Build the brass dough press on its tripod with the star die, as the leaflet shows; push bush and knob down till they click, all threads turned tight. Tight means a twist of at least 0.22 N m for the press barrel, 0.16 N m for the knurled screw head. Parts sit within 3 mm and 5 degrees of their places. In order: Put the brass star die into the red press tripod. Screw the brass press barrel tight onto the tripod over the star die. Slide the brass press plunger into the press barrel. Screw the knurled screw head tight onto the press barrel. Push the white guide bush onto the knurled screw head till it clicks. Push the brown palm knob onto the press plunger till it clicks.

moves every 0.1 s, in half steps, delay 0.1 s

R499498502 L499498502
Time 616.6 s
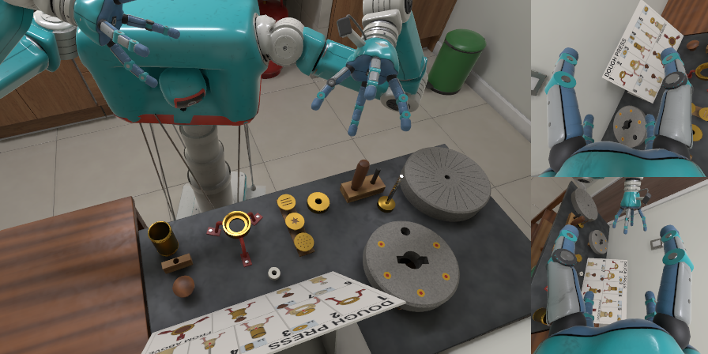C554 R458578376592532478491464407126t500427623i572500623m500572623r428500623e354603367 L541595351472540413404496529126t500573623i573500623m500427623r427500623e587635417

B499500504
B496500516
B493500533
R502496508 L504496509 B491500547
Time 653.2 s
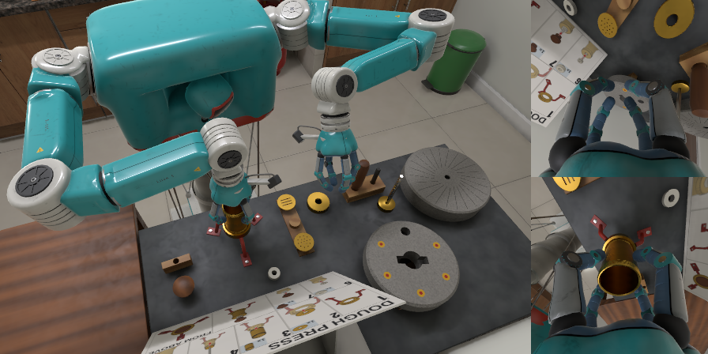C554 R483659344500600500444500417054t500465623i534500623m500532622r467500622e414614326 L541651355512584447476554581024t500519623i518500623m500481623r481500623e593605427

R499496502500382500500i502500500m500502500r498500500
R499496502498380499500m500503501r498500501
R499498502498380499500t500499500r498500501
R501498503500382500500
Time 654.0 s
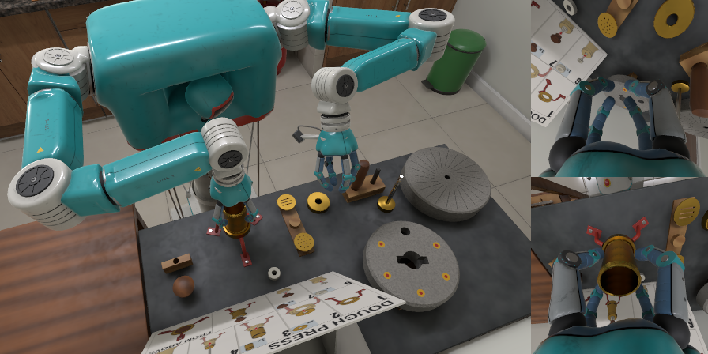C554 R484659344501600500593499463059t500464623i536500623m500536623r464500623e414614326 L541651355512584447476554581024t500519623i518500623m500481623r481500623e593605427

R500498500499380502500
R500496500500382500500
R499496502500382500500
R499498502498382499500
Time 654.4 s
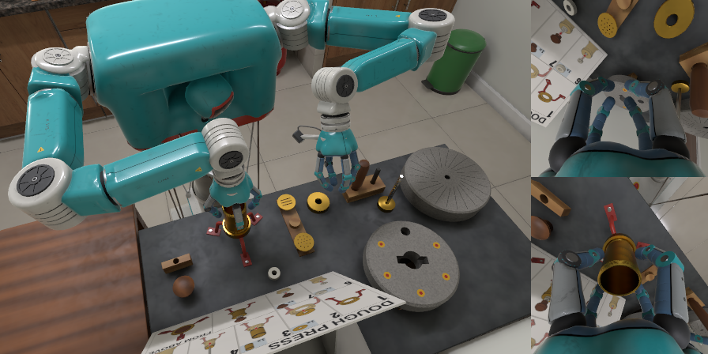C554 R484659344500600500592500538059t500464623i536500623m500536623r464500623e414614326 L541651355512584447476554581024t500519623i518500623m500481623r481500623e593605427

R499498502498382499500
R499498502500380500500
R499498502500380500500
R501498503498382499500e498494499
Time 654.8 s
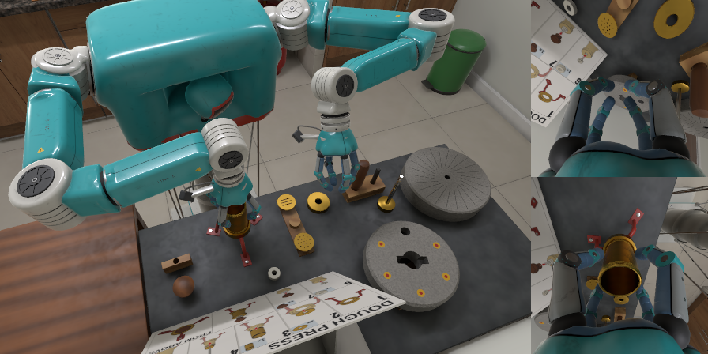C554 R484659344500600500517500599059t500464623i536500623m500536623r464500623e414615326 L541651355512584447476554581024t500519623i518500623m500481623r481500623e593605427

R499496502498382499500
R499496502500382500500
R499496502500380500500
R499498502498380499500
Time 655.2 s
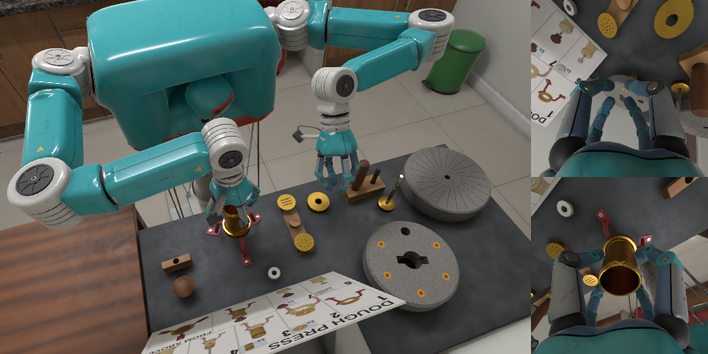C554 R484659344500600500443500582059t500464623i536500623m500536623r464500623e414614326 L541651355512584447476554581024t500519623i518500623m500481623r481500623e593606427

R499498502498382499500
R499498502500382500500
R499496502500388500500t500504500i495500500m500496500r504500500
R499496502500430500500t500505500i494500500m500495500r505500500
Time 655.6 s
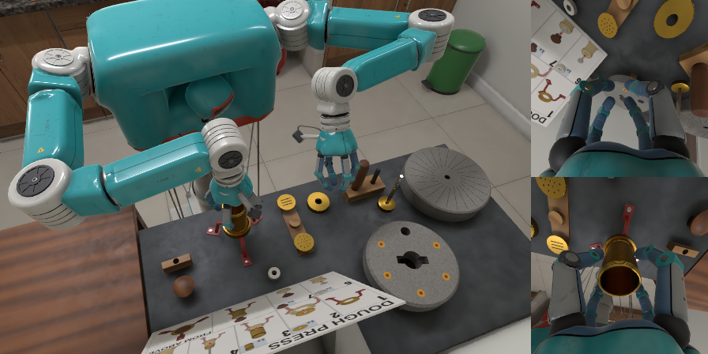C554 R484659344500600500400500508059t500464623i536500623m500536623r464500623e414614326 L541651355512584447476554581024t500519623i518500623m500481623r481500623e593605427

Rm500495500
Rt500505500i494500500m500495500r505500500
R499498502498510499500t500499500i495500500m500495500r505500500
R499498502500550500500t500501500i497500499m500498500r501500500e500494500
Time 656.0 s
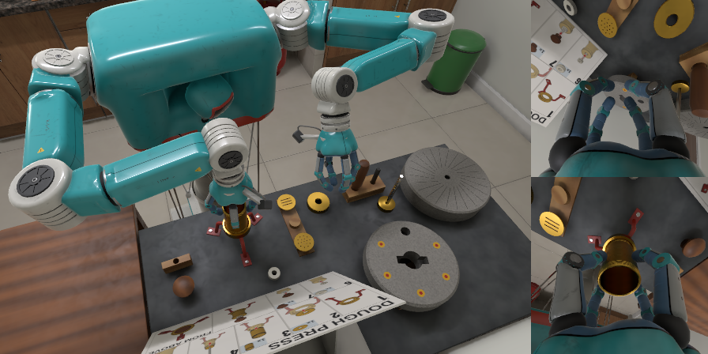C554 R483659344500600500401500489049t500469623i531500624m500531623r468500623e414614326 L541651355512584447476554581024t500519623i518500623m500481623r481500623e593606427

R499498502500594500500t500507498i488500496m500489497r510500497
R501498503500614500500t500515495i479500491m500480492r520500492
R501498503500618500500t500518493i474500488m500475489r526500489
R499498502500620500500
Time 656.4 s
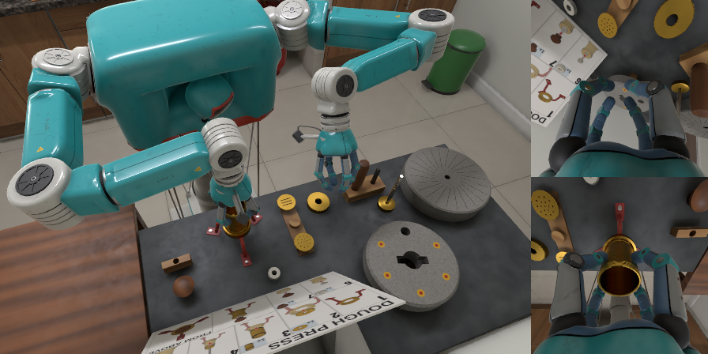C554 R483659344500600500416500554046t500470623i530500623m500530623r470500623e414614326 L541651355512584447476554581024t500519623i518500623m500481623r481500623e593605427

R499496502500620500500i475500489r524500490
R499496502500618500500e500496500
R500496500500618500500
R500496500500620500500
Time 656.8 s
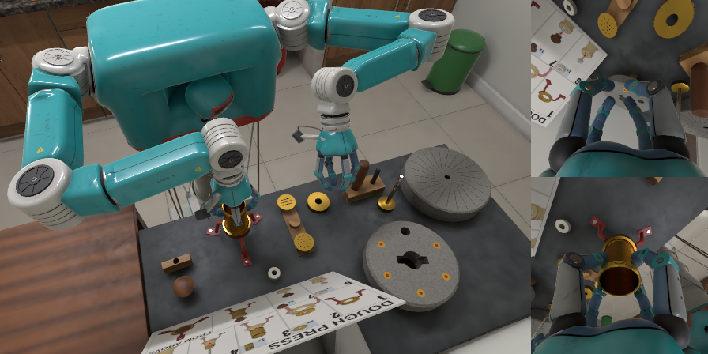C554 R483659344500600500500500600046t500470622i529500623m500529623r470500623e414614326 L541651355512584447476554581024t500519623i518500623m500481623r481500623e593605427

R500496500500620500500
R500496500500620500500
R500496500501618498500e500496500
R500496500501618498500
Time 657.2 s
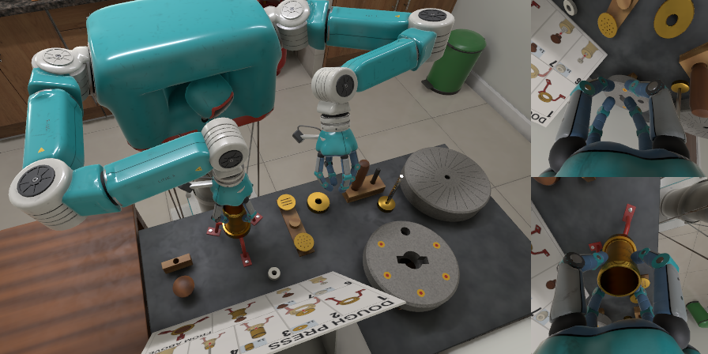C554 R484660344500600500578500563046t500470622i529500623m500529623r470500623e414614326 L541651355512584447476554581024t500519623i518500623m500481623r481500623e593605427

R499496502502620501500
R500496500502620501500
R499496502500618500500
R499496502500618500500
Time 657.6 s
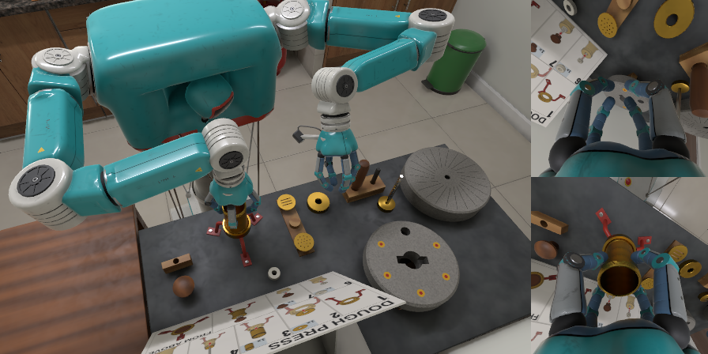C554 R484660344500600500598500479046t500470622i529500623m500529623r470500623e414614326 L541651355512584447476554581024t500519623i518500623m500481623r481500623e593605427

R499496502500620500500
R499496502501620498500e498496499
R499496502501618498500
R499496502500618500500
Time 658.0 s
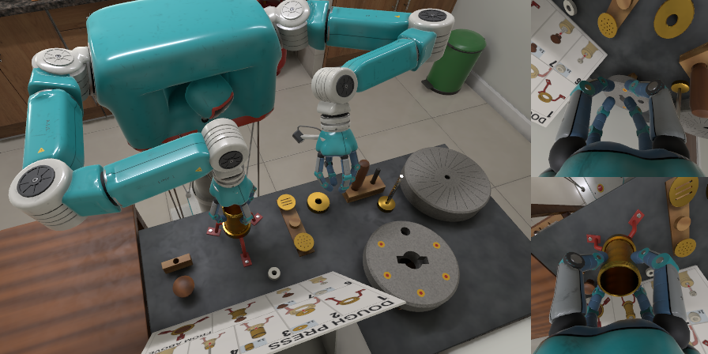C554 R484660344500600500546500411046t500470622i529500623m500529623r470500623e414614326 L541651355512584447476554581024t500519623i518500623m500481623r481500623e593606427

R499496502500620500500
R499496502500618500500
R499496502500618500500
R499496502500618500500
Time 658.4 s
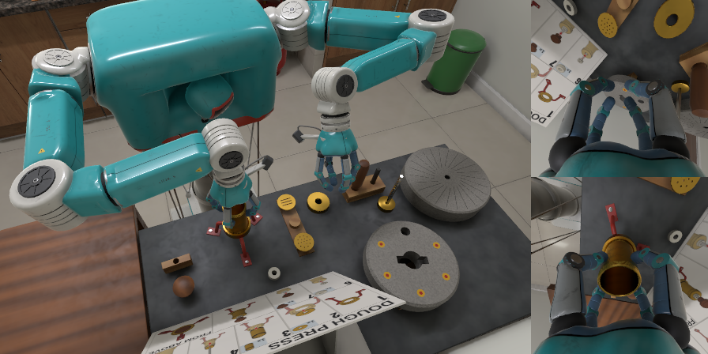C554 R484660344500600500460500408046t500470622i529500623m500529623r470500623e415615326 L541651355512584447476554581024t500519623i518500623m500481623r481500623e593606427

R499496502501612498500i475501490r524501490e500496500
R499496502501570498500i475501490r524501490
R499496502500526500500i475501490r524501490
Ri475501490r524501490
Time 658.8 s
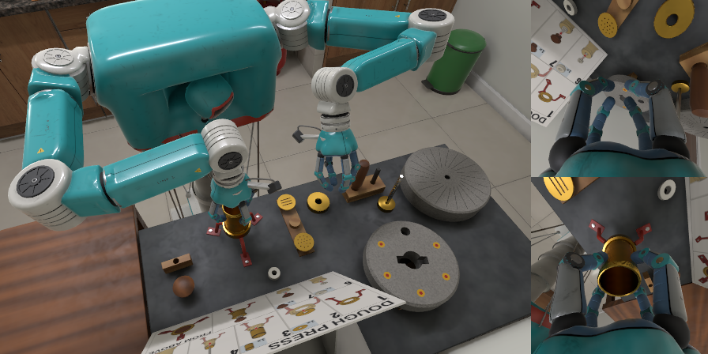C554 R484660344500600501419500442046t500470622i529500623m500529623r470500623e414615326 L541651355512584447476554581024t500519623i518500623m500481623r481500623e593605427

Ri475501490r524501490
Rt500512496i481501493m500481493r519501493
Rt500504499i493500498m500493498r507500498
R499496502498498499500t500499500i501500500m500501500r499500500
Rt500498500i502500500m500502500r498500500
R499496502500490500500t500497500i503500500m500503500r497500500
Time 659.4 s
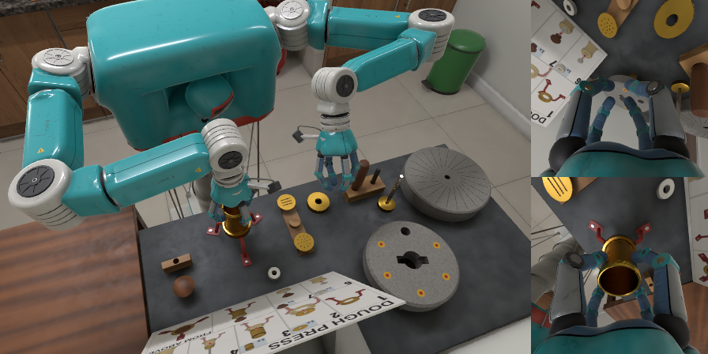C554 R483660344500600500419500441050t500468623i531500623m500531623r468500623e414614326 L541651355512584447476554581024t500519623i518500623m500481623r481500623e593605427

R499496502500450500500t500497500i503500500m500503500r497500500
R499498502500406500500t500497500m500503500r497500500
R499498502500386500500i503500500m500503500
R499498502500382500500r498500500
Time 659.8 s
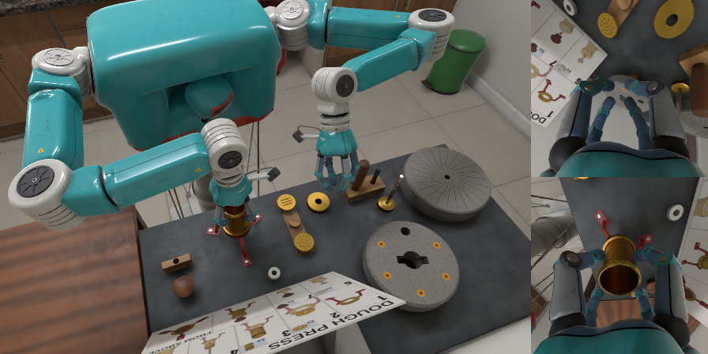C554 R483660344500600500464500407056t500465623i534500623m500535623r465500623e414615326 L541651355512584447476554581024t500519623i518500623m500481623r481500623e593605427

R499498502498380499500t500499500
R499498502498382499500i501500500
R499496502500382500500
R501496503500382500500e500494500
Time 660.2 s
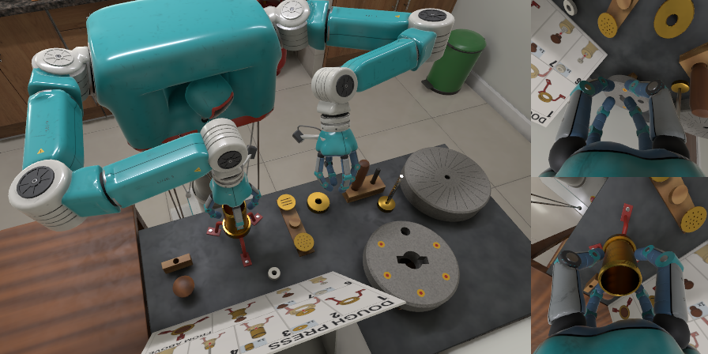C554 R483660344500600500550500414058t500464623i536500623m500536623r464500623e414615326 L541651355512584447476554581024t500519623i518500623m500481623r481500623e593605427

R501498503498382499500
R499498502498382499500
R497498501499380502500
R500496500499380502500
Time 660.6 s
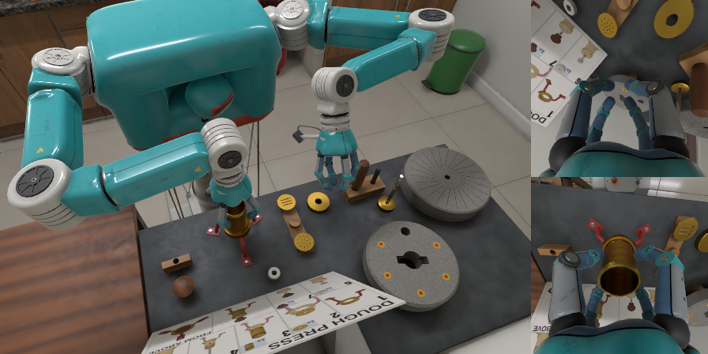C554 R483660344500600500599500484058t500464623i536500623m500536623r464500623e414614326 L541651355512584447476554581024t500519623i518500623m500481623r481500623e593605427

R501496503500380500500
R499498502498382499500
R499498502498382499500
R499498502500382500500e500494500
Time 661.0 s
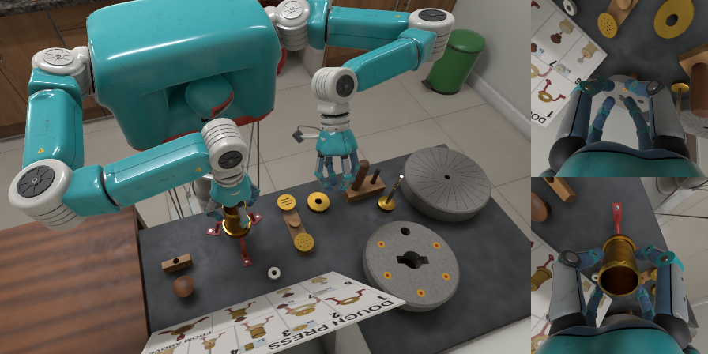C554 R483660344500600500574500567058t500464623i536500623m500536623r464500623e414615326 L541651355512584447476554581024t500519623i518500623m500481623r481500623e593605427

R499498502500382500500
R499496502498380499500
R499496502498382499500
R499496502500382500500
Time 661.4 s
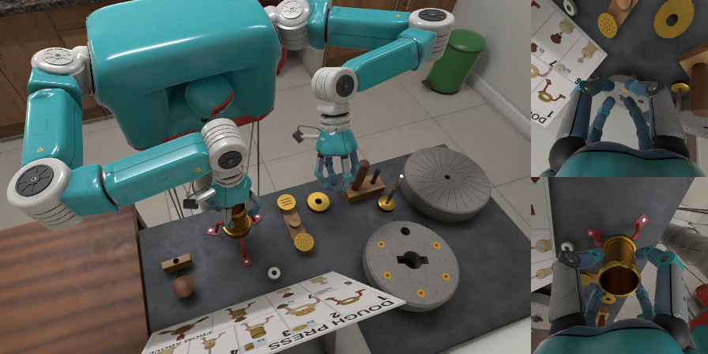C554 R483660344500600500495500600058t500464623i536500623m500536623r464500623e414614326 L541651355512584447476554581024t500519623i518500623m500481623r481500623e593605427

R499498502500380500500
R499498502498380499500
R499498502498382499500
R499498502498382499500
